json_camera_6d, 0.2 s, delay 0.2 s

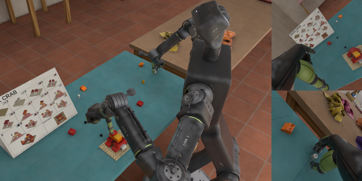R 137 -144 1922, -4 75 66, 38 -59 71, 33, tips 15 23 124, 24 70 125, 6 71 125, -10 40 67, -22 39 59. L -142 137 1103, -3 76 65, 76 44 -48, 72, tips 15 12 123, 15 -105 124, 6 -44 74, -10 -40 66, -22 -40 59. Base. Camera 1164, 4 -76 -65
{"right": {"position": [0.137, -0.144, 1.922], "rotation": [-0.923, -0.280, 0.263, 0.382, -0.594, 0.708], "gripper": 0.033, "thumb": [0.015, 0.023, 0.124], "index": [0.024, 0.070, 0.125], "middle": [0.006, 0.071, 0.125], "ring": [-0.010, 0.040, 0.067], "little": [-0.022, 0.039, 0.059]}, "left": {"position": [-0.142, 0.137, 1.103], "rotation": [0.649, -0.482, 0.589, 0.760, 0.443, -0.476], "gripper": 0.072, "thumb": [0.015, 0.012, 0.123], "index": [0.015, -0.105, 0.124], "middle": [0.006, -0.044, 0.074], "ring": [-0.010, -0.040, 0.066], "little": [-0.022, -0.040, 0.059]}, "base": [0.000, 0.000, 0.000]}

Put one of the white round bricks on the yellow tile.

{"right": {"position": [0.138, -0.142, 1.922], "rotation": [-0.920, -0.285, 0.270, 0.390, -0.592, 0.706], "gripper": 0.027, "thumb": [0.015, 0.028, 0.124], "index": [0.024, 0.065, 0.125], "middle": [0.006, 0.066, 0.125], "ring": [-0.010, 0.041, 0.066], "little": [-0.021, 0.039, 0.059]}, "left": {"position": [-0.142, 0.136, 1.103], "rotation": [0.649, -0.483, 0.588, 0.760, 0.444, -0.475], "gripper": 0.071, "thumb": [0.015, 0.012, 0.123], "index": [0.015, -0.105, 0.124], "middle": [0.006, -0.044, 0.075], "ring": [-0.010, -0.040, 0.066], "little": [-0.021, -0.040, 0.059]}, "base": [0.000, 0.000, 0.000]}
